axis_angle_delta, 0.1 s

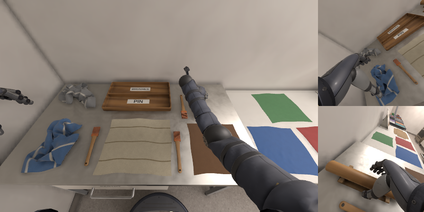R 719 -242 908, 34 0 -94, 1 -100 1, 72, tips 15 4 125, 21 91 126, 4 90 125, -12 91 122, -27 89 109. L 362 453 1168, 0 0 -100, -100 0 0, 96, tips 15 12 123, 21 -106 124, 4 -106 125, -13 -107 122, -28 -104 102. Base. Head 0 49. Camera 128 0 1477, 66 0 -75, 0 -100 0

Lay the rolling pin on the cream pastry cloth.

right position: 0.2 0.0 -0.9; gripper: 7.2; thumb: 0.0 0.0 0.0; index: 0.0 0.0 0.0; middle: 0.0 0.0 0.0; ring: 0.0 0.0 0.0; little: -0.1 0.4 -0.1
left position: 0.0 0.0 0.0; rotation: -0.18 -0.98 -0.01 0.1
base: 0.0 0.0 0.0
